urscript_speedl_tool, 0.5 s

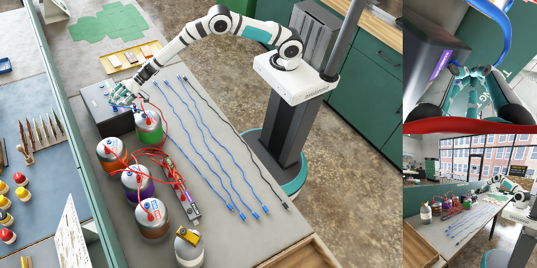R -422 1085 1071, -69 42 -59, -56 -82 7, 15, tips 0 -7 145, 7 2 143, 13 13 150, -5 21 149, -15 9 145. Base. Camera 1285, 0 78 63, 100 0 0

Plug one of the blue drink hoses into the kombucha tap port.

speedl(in_tool([0.009, 0.027, -0.003, 0.00, 0.00, 0.00]), a=5)
rq_move(255)
set_thumb([0.000, 0.000, 0.000])
set_index([0.000, 0.000, 0.000])
set_middle([-0.002, 0.000, -0.001])
set_ring([0.000, 0.000, 0.000])
set_little([0.000, 0.000, 0.000])
set_base([0.000, 0.000, 0.000])
